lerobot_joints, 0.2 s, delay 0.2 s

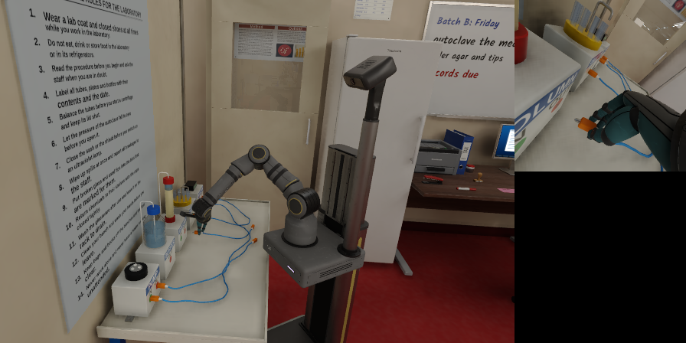R joints -107 -54 -128 105 90 -78 -23, 370 -323 55, 13 -17 -98, -64 -77 5, 7, tips 11 26 105, 22 45 106, 4 46 106. Torso joints 517. Base. Camera 804 912 813, -47 -82 -34, -87 48 5
{"j1.pos": -107.1, "j2.pos": -54.1, "j3.pos": -128.0, "j4.pos": 105.5, "j5.pos": 89.5, "j6.pos": -78.2, "j7.pos": -23.4, "grip.pos": 9, "thumb_x.pos": 10.9, "thumb_y.pos": 25.8, "thumb_z.pos": 105.1, "index_x.pos": 21.5, "index_y.pos": 45.1, "index_z.pos": 106.4, "middle_x.pos": 3.9, "middle_y.pos": 45.5, "middle_z.pos": 105.9, "t1.pos": 516.6, "forward.pos": 0.0, "left.pos": 0.0, "turn_left.pos": 0.0}

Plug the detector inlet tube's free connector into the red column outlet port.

{"j1.pos": -107.9, "j2.pos": -54.8, "j3.pos": -128.1, "j4.pos": 103.4, "j5.pos": 90.2, "j6.pos": -79.1, "j7.pos": -23.7, "grip.pos": 0, "thumb_x.pos": 14.4, "thumb_y.pos": 44.3, "thumb_z.pos": 99.0, "index_x.pos": 17.8, "index_y.pos": 35.6, "index_z.pos": 102.5, "middle_x.pos": 4.4, "middle_y.pos": 37.8, "middle_z.pos": 101.9, "t1.pos": 516.6, "forward.pos": 0.2, "left.pos": -0.1, "turn_left.pos": 0.0}
